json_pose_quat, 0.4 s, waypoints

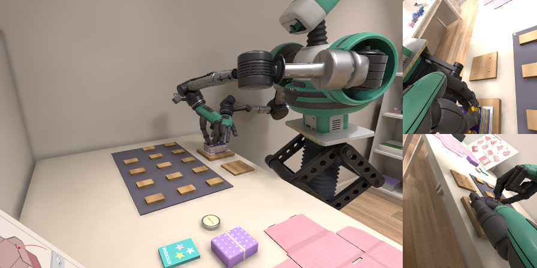R 338 -134 1, 10 27 -96, 32 90 29, 28, tips 55 104 74, 26 140 102, 5 153 102, -17 145 97, -40 124 84. L 429 -14 64, -3 1 -100, 80 -60 -3, 6, tips 16 -37 124, 24 -57 125, 6 -59 125, -10 -43 56, -22 -42 51. Base. Camera 578 820 362, -13 -94 -31, -99 14 -1
{"right": {"position": [0.338, -0.134, 0.001], "rotation": [0.026, 0.165, 0.976, 0.142], "gripper": 0.028, "thumb": [0.055, 0.104, 0.074], "index": [0.026, 0.140, 0.102], "middle": [0.005, 0.153, 0.102], "ring": [-0.017, 0.145, 0.097], "little": [-0.040, 0.124, 0.084]}, "left": {"position": [0.429, -0.014, 0.064], "rotation": [0.009, -0.896, -0.444, 0.013], "gripper": 0.006, "thumb": [0.016, -0.037, 0.124], "index": [0.024, -0.057, 0.125], "middle": [0.006, -0.059, 0.125], "ring": [-0.010, -0.043, 0.056], "little": [-0.022, -0.042, 0.051]}, "base": [0.000, 0.000, 0.000]}

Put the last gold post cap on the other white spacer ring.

{"right": {"position": [0.337, -0.136, -0.006], "rotation": [0.018, 0.166, 0.979, 0.120], "gripper": 0.013, "thumb": [0.055, 0.104, 0.075], "index": [0.027, 0.143, 0.097], "middle": [0.004, 0.134, 0.118], "ring": [-0.018, 0.145, 0.097]}, "left": {"position": [0.430, -0.014, 0.064], "rotation": [0.009, -0.896, -0.445, 0.006], "gripper": 0.009, "thumb": [0.016, -0.036, 0.124], "index": [0.024, -0.058, 0.125], "middle": [0.006, -0.060, 0.125], "ring": [-0.010, -0.043, 0.055], "little": [-0.022, -0.041, 0.051]}}
